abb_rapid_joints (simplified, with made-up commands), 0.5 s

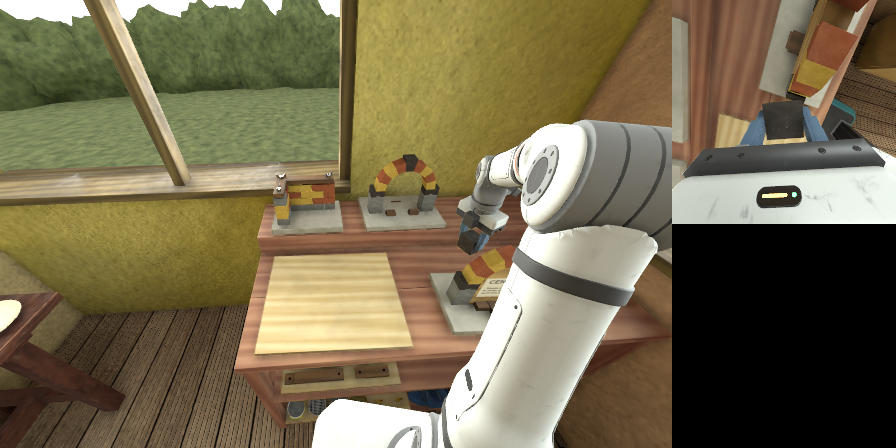R joints 16 18 101 -6 56 -135, 558 -162 281, 6 -11 -99, -84 -54 1, 48. Torso joints 531. Base. Head 8 39. Camera 8 162 753, 77 10 -63, 13 -99 0
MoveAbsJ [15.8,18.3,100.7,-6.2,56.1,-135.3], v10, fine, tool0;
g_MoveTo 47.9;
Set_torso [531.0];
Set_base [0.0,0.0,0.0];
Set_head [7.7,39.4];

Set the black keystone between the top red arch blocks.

MoveAbsJ [26.6,21.9,89.1,-8.0,63.3,-128.0], v300, fine, tool0;
g_MoveTo 40.0;
Set_base [0.2,0.0,0.0];
